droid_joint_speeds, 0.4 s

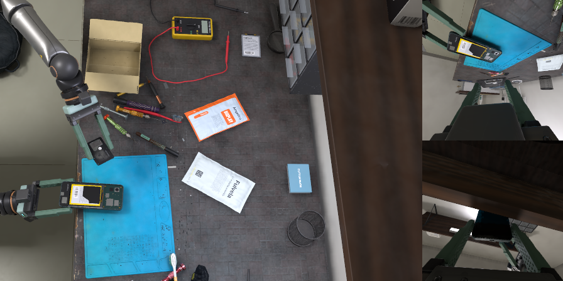R joints 2 26 -34 95 -109 -42 118, 531 -206 20, 94 1 35, 5 98 -17, 77. L joints 88 10 -83 64 -83 40 -6, 613 -121 151, 38 -74 -56, 84 52 -12, 49. Torso joints 199. Camera 652 -666 1574, 16 37 -91, 99 -5 16

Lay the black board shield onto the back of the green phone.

[0.05, 0.03, -0.09, -0.08, -0.02, -0.10, 0.43, 0.14, 0.01, -0.01, -0.02, 0.01, -0.04, 0.01, -0.22, 0.42, 0.000]
